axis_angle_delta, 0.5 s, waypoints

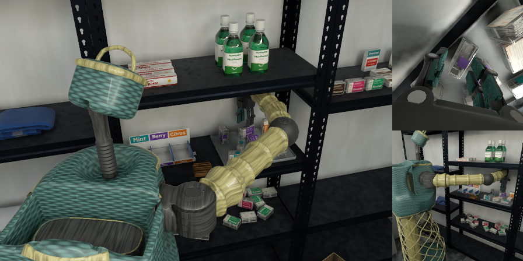R 969 -365 91, 0 -1 -100, -63 -78 1, 48. Base. Camera -702 -350 1046, 85 12 -52, 13 -99 -3

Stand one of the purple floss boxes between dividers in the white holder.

position: -0.4 -0.8 -1.7; rotation: 0.00 0.00 -1.00 10.0
base: 0.0 0.0 0.0
